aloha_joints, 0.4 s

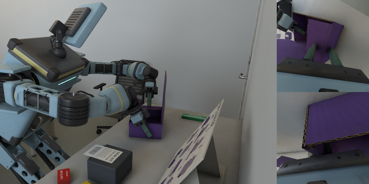R joints 122 24 -96 100 -123 74 -104, 607 -59 25, 53 6 -85, -10 99 0, 9. L joints 112 51 -75 97 109 -63 47, 569 159 77, 11 -65 -75, -8 75 -66, 44. Torso joints 309. Base. Camera 733 -1002 510, -18 94 -29, 98 20 4
[1.949, 0.881, -1.317, 1.695, 1.895, -1.103, 0.823, 0.40, 2.133, 0.421, -1.669, 1.748, -2.151, 1.300, -1.811, 0.09, 0.309, 0.000, 0.000, 0.000]

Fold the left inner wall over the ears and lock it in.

[2.105, 0.790, -1.460, 1.816, 1.485, -1.216, 1.178, 0.38, 2.125, 0.421, -1.677, 1.755, -2.183, 1.290, -1.793, 0.08, 0.309, 0.000, 0.000, 0.000]
